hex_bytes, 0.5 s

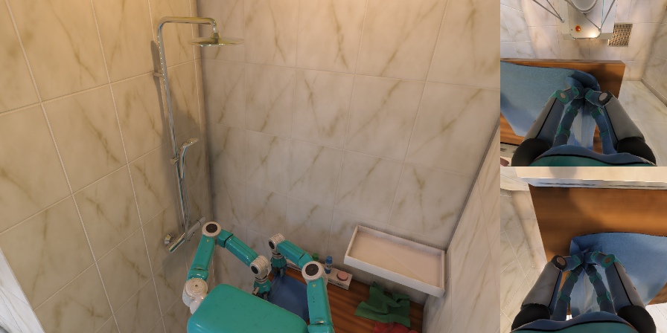R 152 1317 1179, 10 99 -5, 28 -8 -96, 6, tips 0 -9 124, 12 0 124, 0 10 123, -11 0 124. L 64 1316 1023, 12 99 -6, -96 10 -28, 4, tips 0 7 125, 8 0 123, 0 -11 124, -14 0 121. Base. Camera 1357, 0 49 87, 100 0 0

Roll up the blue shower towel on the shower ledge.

7FF8007F187778E800FFF8008008008008008008008008008008008007F480E7EF78B78A802FFB800800800800800800800800800800800800800800800
